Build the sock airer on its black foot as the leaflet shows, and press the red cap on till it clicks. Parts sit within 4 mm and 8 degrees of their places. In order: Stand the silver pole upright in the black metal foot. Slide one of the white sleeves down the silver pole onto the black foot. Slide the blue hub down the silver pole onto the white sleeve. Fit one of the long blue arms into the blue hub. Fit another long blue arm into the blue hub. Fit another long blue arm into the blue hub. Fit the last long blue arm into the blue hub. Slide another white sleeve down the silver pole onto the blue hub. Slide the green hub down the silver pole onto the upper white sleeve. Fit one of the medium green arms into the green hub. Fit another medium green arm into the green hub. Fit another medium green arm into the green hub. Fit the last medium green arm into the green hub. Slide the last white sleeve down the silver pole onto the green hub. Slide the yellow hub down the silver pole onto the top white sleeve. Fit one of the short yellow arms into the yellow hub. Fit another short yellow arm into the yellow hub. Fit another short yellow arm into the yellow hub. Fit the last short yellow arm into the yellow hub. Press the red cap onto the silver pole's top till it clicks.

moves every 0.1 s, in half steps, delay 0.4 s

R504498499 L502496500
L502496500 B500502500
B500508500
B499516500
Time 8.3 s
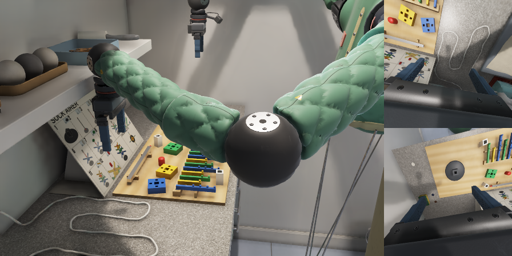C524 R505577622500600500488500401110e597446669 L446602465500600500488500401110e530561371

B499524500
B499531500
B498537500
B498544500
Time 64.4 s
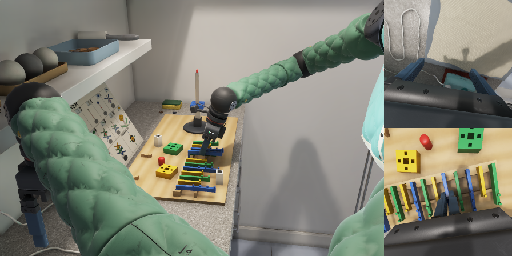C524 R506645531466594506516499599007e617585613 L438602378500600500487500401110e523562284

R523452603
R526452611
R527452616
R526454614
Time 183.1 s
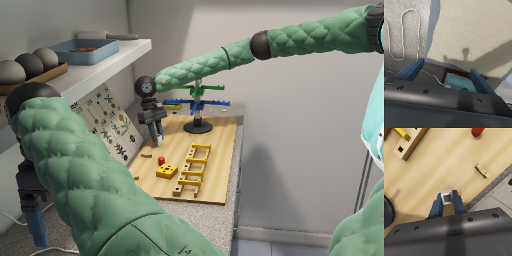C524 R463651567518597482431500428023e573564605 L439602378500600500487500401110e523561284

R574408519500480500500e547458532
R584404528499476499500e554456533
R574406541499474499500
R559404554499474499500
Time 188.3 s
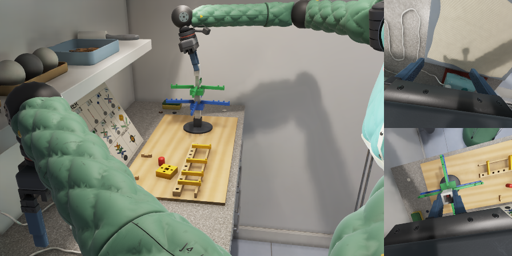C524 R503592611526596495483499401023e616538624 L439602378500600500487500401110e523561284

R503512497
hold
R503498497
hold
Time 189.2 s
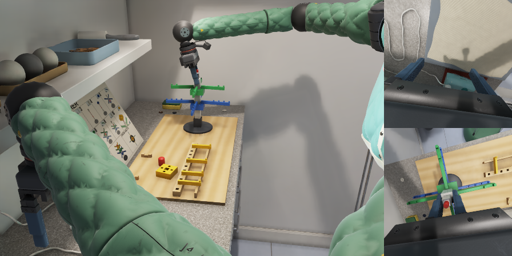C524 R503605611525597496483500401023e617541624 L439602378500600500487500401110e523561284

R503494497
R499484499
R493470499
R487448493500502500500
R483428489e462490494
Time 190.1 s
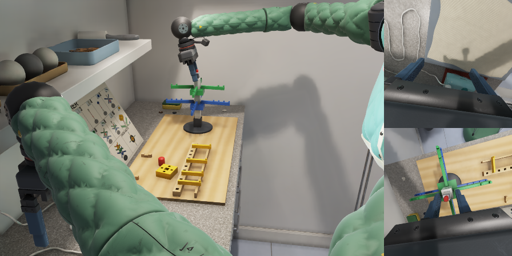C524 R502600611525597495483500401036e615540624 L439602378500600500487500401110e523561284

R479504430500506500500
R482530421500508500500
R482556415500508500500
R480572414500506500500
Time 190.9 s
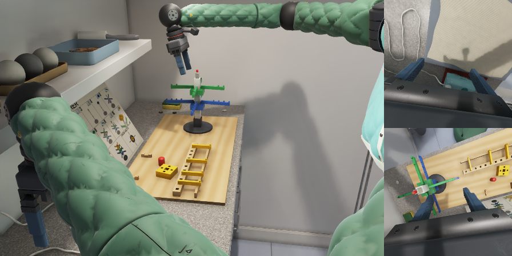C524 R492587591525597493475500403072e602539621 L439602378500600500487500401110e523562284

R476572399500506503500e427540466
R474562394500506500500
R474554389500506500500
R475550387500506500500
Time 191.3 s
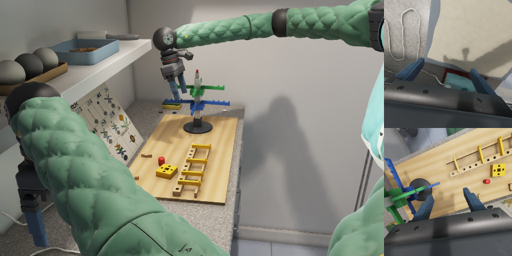C524 R487609569525596492470500405072e592546617 L439602378500600500487500401110e523561284

R475546387499506501500
R474546389499508501500
R477544406e427532446
R482544424501504501500e437528450
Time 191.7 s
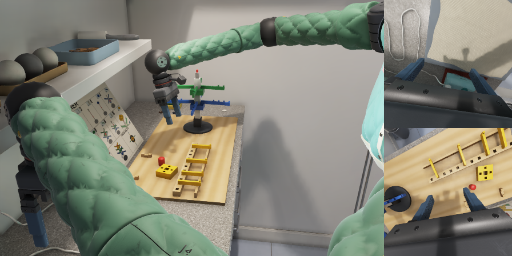C524 R481624546525597491465500406072e579553610 L438602378500600500487500401110e523562284

R488540441501504501500
R492540453499504501500
R497532475
R500524492
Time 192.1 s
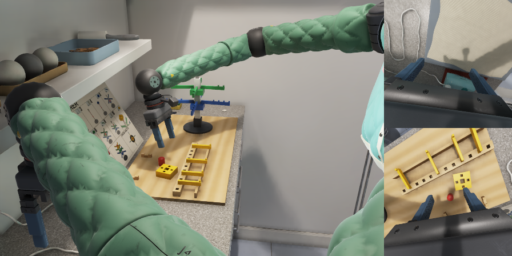C524 R476633526524596490461500408072e565561601 L438602378500600500487500401110e523561284

R500512500
hold
hold
hold
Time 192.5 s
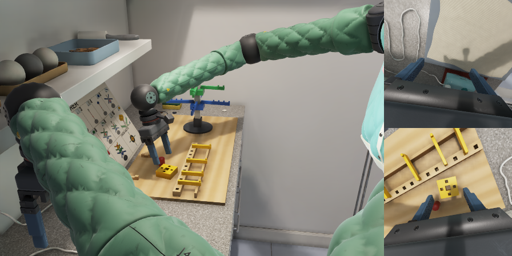C524 R473644513524597489459500409072e559566595 L438603378500600500487500401110e523561284

hold
hold
R503498503
hold
R503498503
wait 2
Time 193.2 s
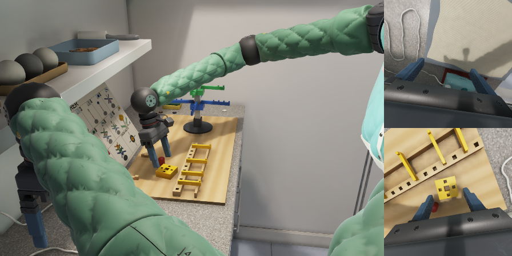C524 R472645513523597489459500409072e559567594 L438602378500600500487500401110e523561284

hold
hold
hold
R506510497
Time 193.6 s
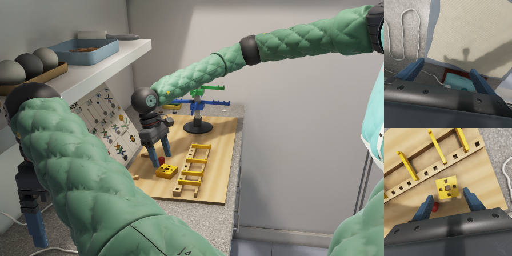C524 R472646514523597489459500409072e559567595 L438602378500600500487500401110e523561284

R510522496
R514534494
R513536496500498500500
R511532497
R507522498500500500460
R504510499500500500460
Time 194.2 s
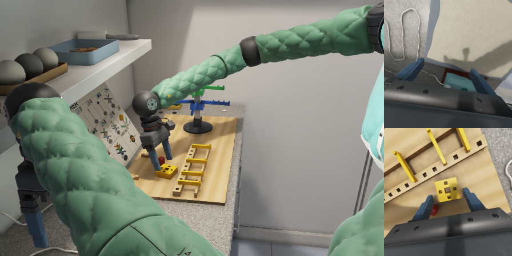C524 R474649513523597489459500409072e560568594 L438602378500600500487500401110e523561284

R503500500500500500460
R501496499500500500460
R501496499500500500490
R503496500500500500490
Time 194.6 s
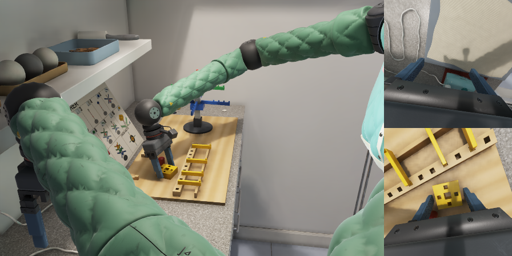C524 R475656512524597489459500409072e560571594 L438602378500600500487500401110e523561284

R501494501501500501490
R501484501
R501468501500500500500
R504444507
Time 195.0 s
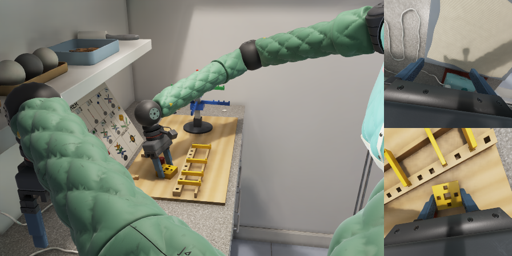C524 R475656512524597489460500409056e560571593 L438602378500600500487500401110e523561284

R506426517500498500500
R506418534
R508420547500496500500
R511428563499494499500
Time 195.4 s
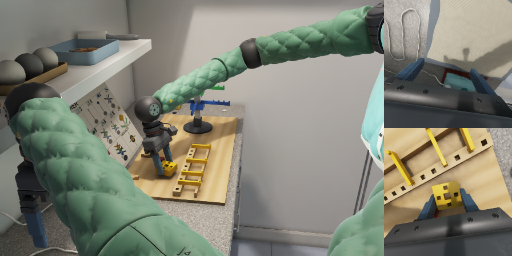C524 R475651512524597490459500409056e560570594 L438602378500600500487500401110e523561284

R513430579499494499500
R514432595500494500500e533462529
R516434602500492500500e536462529
R517434606501492499500e536466526
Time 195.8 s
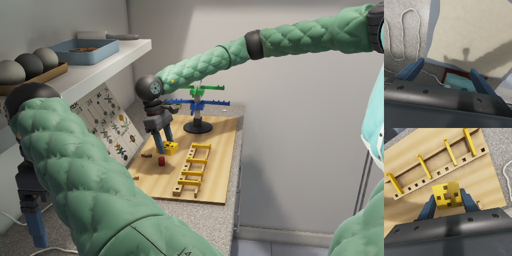C524 R476635520523597490462500408056e564563599 L439602378500600500487500401110e523561284

R517434606501492499500
R517432606500492500500
R516432604500492500500
R515432606500492500500
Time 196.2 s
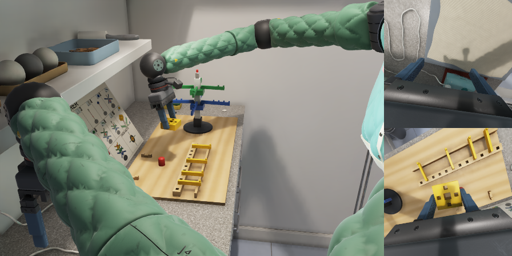C524 R479621541524597491467500406056e574554608 L439602378500600500487500401110e523561284

R516434604503492500500
R516432604503492500500
R516432604500492500500e517476508
R516432604500492500500e516474507
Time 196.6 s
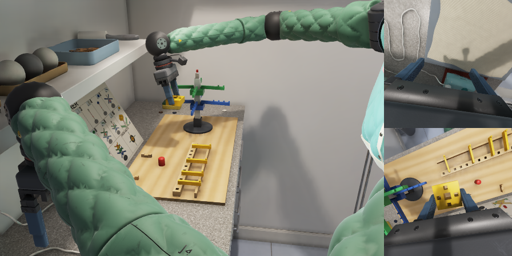C524 R482607565525597492472499404056e586547614 L439602378500600500487500401110e523561284

R517438600503492500500e507478504
R521456582503494500500
R524474567500496500500
R522488552500496500500
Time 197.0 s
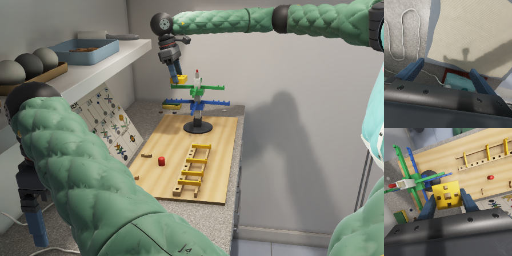C524 R485593588525597494478499402056e595541618 L439602379500600500487500401110e523561284

R518496539500496500500
R517500522
R517502505
R511500497
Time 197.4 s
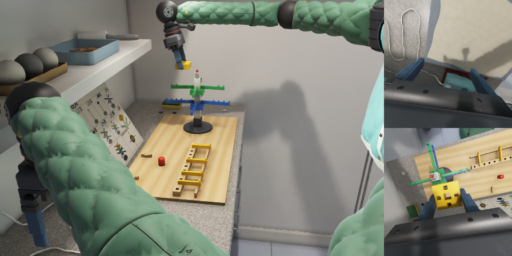C524 R489585606525597495482499402056e602537621 L439602378500600500487500401110e523562284

hold
hold
hold
hold
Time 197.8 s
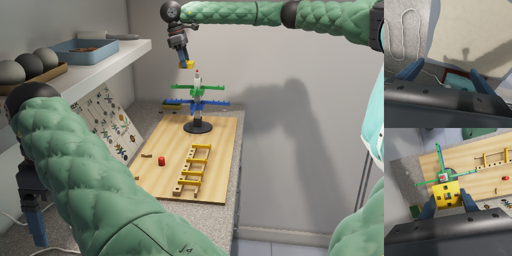C524 R492586611525597495484500401056e605537622 L439602379500600500487500401110e523562284

hold
R504494496
R503494494
hold
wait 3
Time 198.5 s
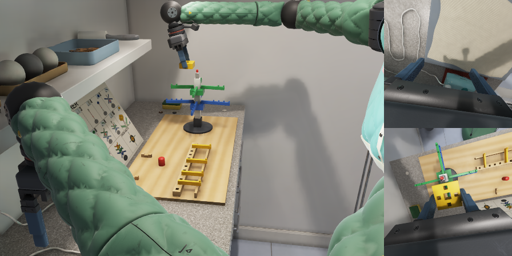C524 R492586611526597495484500401056e606537622 L439602379500600500487500401110e523562284

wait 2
R518496498
R537496499
R551500502
R551504499
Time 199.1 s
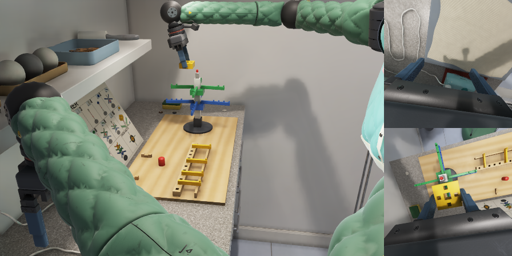C524 R492586610525597495484500401056e606537622 L439602378500600500487500401110e523562284

R534512499
R514520497
R501520496
R500514497
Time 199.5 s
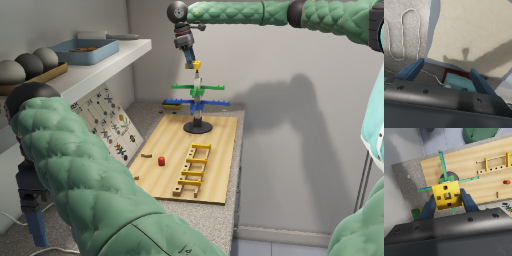C524 R500587611525597496484500401056e612537623 L439602378500600500487500401110e523562284

R501508499
R504504499
R504500499
hold
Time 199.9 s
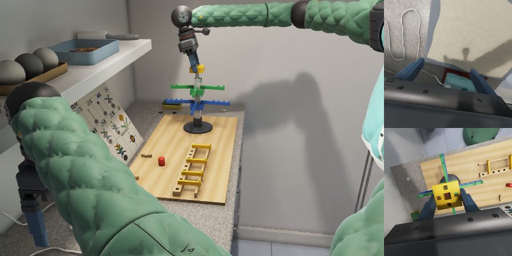C524 R502591611526597495484500401056e616538624 L438602378500600500487500401110e523562284

hold
R501496496
hold
hold
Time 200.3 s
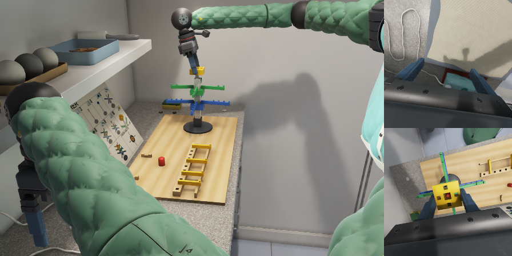C524 R503593611525597495484500401056e616538624 L439602378500600500487500401110e523562284

R503504497
R503512497501500499500
R504516499
R501514499
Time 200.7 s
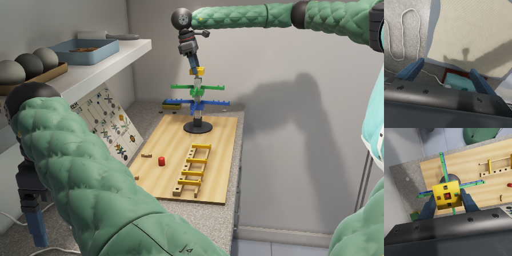C524 R503593611525597495484500401056e616538624 L438602378500600500487500401110e523562284

R501510499
R503506497
hold
hold
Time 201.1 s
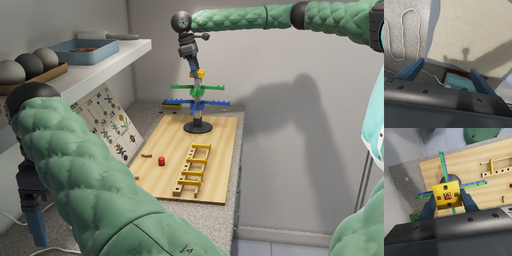C524 R503596611526596496484500401056e616539624 L439602378500600500487500401110e523562284

R503498497500498500512
hold
hold
hold
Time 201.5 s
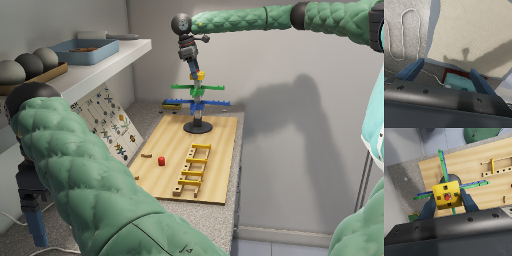C524 R503598611526596496484500401056e616539624 L439602378500600500487500401110e523562284

R501494499
R499486499
R494474497
R488458489501500501500e469490495
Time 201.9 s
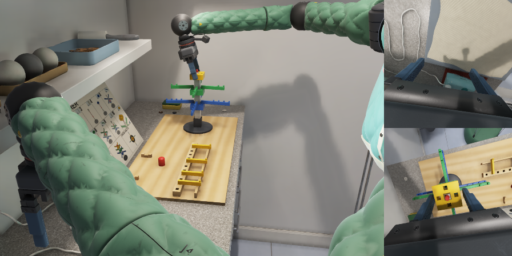C524 R503599611526596496485500401068e616539624 L439602378500600500487500401110e523562284

R486450480
R484456465501500501500
R485474449500500503460
R486490431500500506460
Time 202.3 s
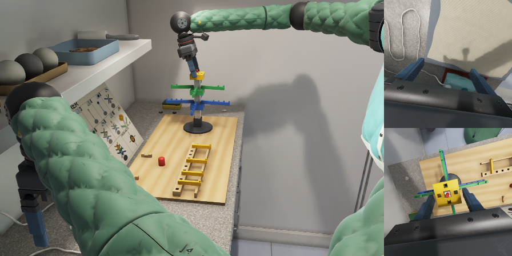C524 R501595611526596496485500401068e615539624 L439602378500600500487500401110e523562284

R490502418500500506460
R496512404502500507460
R498524395502500507478
R501540392502500507500
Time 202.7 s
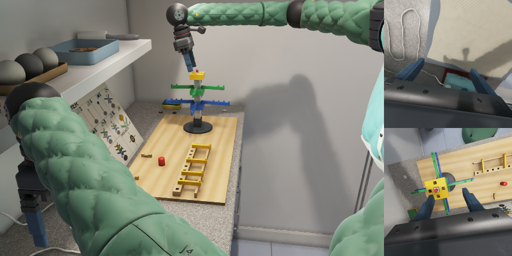C524 R498588603524597497485500401068e611537623 L438602378500600500487500401110e523562284

R500554394500500506500
R501560392500500506500e455522487
R501558395500500506500e449520484
R501552395502500507500
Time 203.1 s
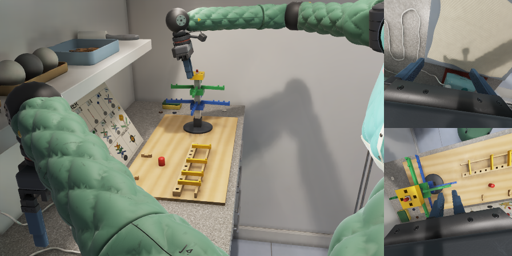C524 R496592585520598498485501401020e608539622 L439602378500600500487500401110e523562284

R502550391500500508500
R501548387500500508500
R500544388500500506500
R501540387500500506500
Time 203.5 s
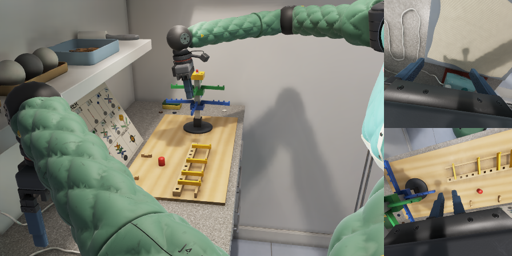C524 R496606560515599499485501401020e601543620 L438602378500600500487500401110e523561284

R501538387502500507500e424530463
R502538385502500507500
R499536385499500507500
R502538385499500507500
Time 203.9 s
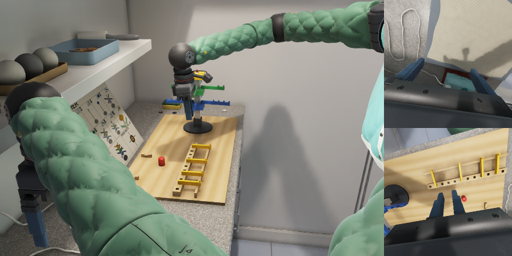C524 R496616538511599499485501401020e590549616 L439602378500600500487500401110e523562284

R501536395502500507500
R501538407500500506500
R500538425500500506500
R502540441
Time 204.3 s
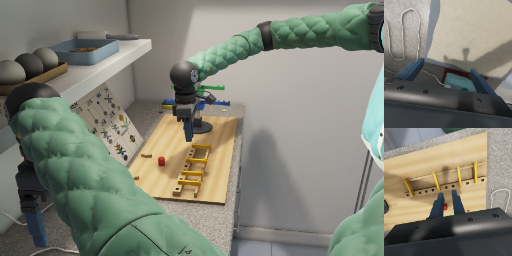C524 R496626511505600500484501401020e576556608 L438602378500600500487500401110e523561284

R502536458500500503500e465526467
R502528477e478516479
R503522491
R504512501
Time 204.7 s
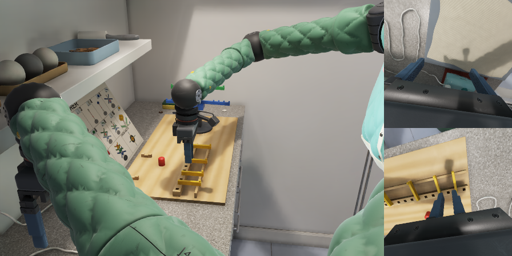C524 R495635492501600501485501401020e564565598 L438603378500600500487500401110e523561284

hold
hold
hold
hold
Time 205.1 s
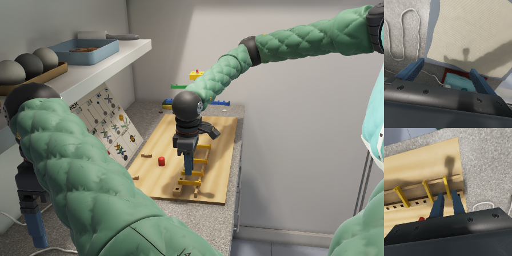C524 R495641487500600501484501401020e560568594 L438602378500600500487500401110e523561284

hold
R501498504
hold
hold
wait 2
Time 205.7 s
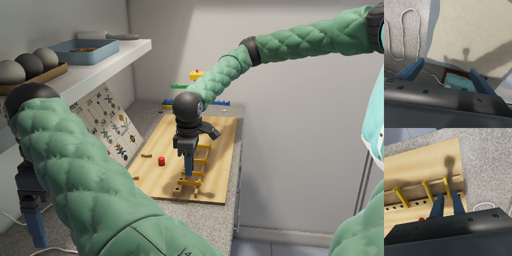C524 R495641487500600501484501401020e560568594 L438602378500600500487500401110e523561284

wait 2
R501512501
R501528501499500501500
R503538500
R503536500
R501530501
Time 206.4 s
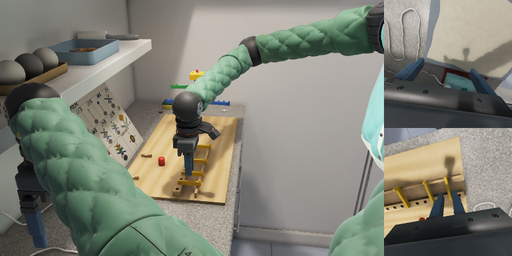C524 R495641488500600501484501401020e560568595 L438602378500600500487500401110e523561284

R501522501499502501480
R503510500
R503502500500500500500
hold
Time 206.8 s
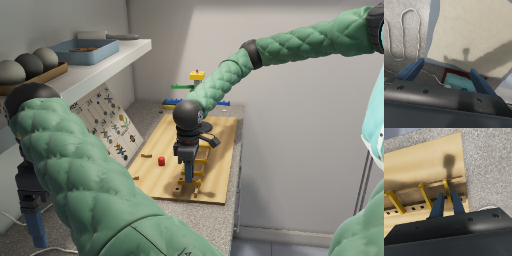C524 R495648488500600500484500401020e561572594 L438602378500600500487500401110e523561284

hold
hold
R503494500
R503484500
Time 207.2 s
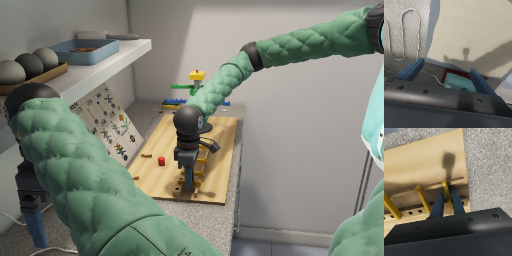C524 R495652488500600500484500401020e561573594 L439602378500600500487500401110e523561284

R503470503
R502450507500504500500
R500436514500510500500
R500434525500520500500
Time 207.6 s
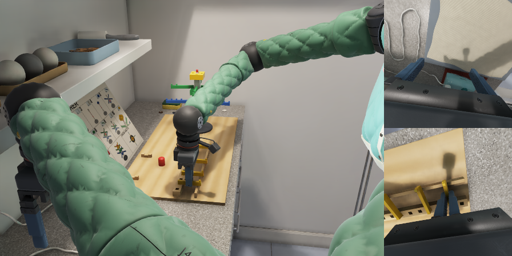C524 R495652488500600500484500401007e561573593 L438602378500600500487500401110e523561284

R501444537500530500500
R497448550500540500500
R497452561500548500500
R496452574500558500500
